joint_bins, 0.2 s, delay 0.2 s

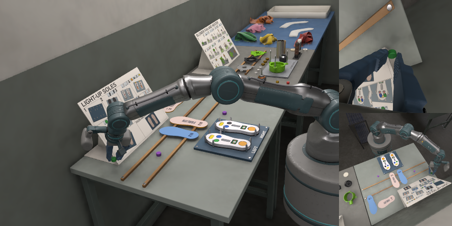R joints -46 63 43 -25 57 91, 671 533 864, 46 -3 -89, 51 82 24, 20. Torso joints 79. Base. Camera -283 1122 1594, 63 -62 -46, -73 -67 -10

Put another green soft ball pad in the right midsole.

134 101 178 117 110 148 49 128 128 128 128
